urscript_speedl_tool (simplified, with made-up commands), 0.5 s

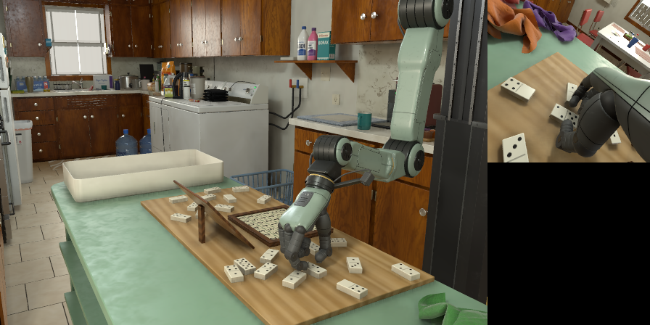R 142 421 861, 10 99 -11, -77 1 -64, 16, tips 22 32 128, 23 81 131, 8 53 90, -13 48 80. Camera 446, 0 22 98, 100 0 0

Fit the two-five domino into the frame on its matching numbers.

speedl(in_tool([0.002, 0.000, 0.010, 0.00, 0.00, 0.00]), a=5)
rq_move(226)
set_thumb([0.000, 0.005, 0.000])
set_index([0.000, -0.008, 0.001])
set_middle([0.000, 0.000, 0.000])
set_ring([0.000, 0.000, 0.000])
